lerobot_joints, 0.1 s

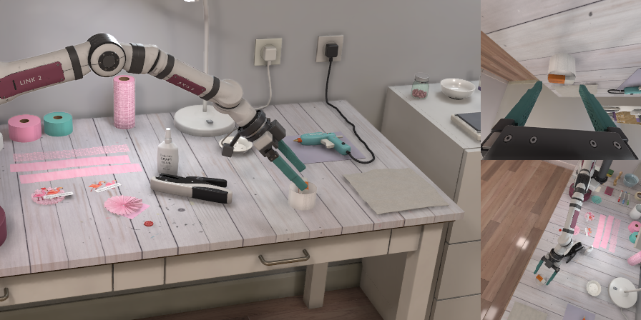R joints -24 71 49 -49 28 50, 673 224 72, 70 0 -72, 0 100 0, 76. Camera 544 -1331 889, 0 89 -45, 100 3 5
{"j1.pos": -23.9, "j2.pos": 71.0, "j3.pos": 48.7, "j4.pos": -49.5, "j5.pos": 28.3, "j6.pos": 50.2, "grip.pos": 95}

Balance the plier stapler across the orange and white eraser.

{"j1.pos": -26.2, "j2.pos": 61.6, "j3.pos": 64.1, "j4.pos": -58.4, "j5.pos": 27.0, "j6.pos": 62.9, "grip.pos": 95}
